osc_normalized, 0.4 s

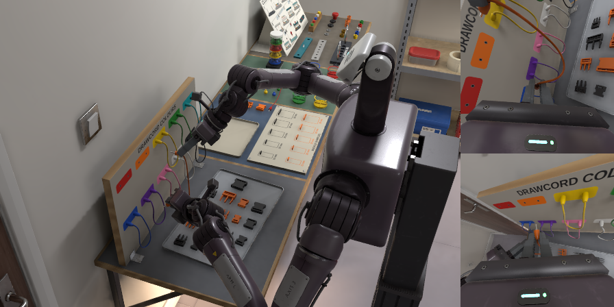R 561 -28 304, 60 42 -68, 24 -91 -35, 10. L 556 71 186, 76 -45 -47, -58 -16 -80, 10. Base. Camera -23 1058 1276, 29 -72 -63, -93 -37 0

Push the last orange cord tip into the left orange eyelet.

[0.167, 0.096, -0.058, 0.157, 0.157, -0.203, 1.00, 0.126, 0.090, 0.236, 0.335, -0.435, -0.356, 1.00, 0.000, 0.000, 0.000]
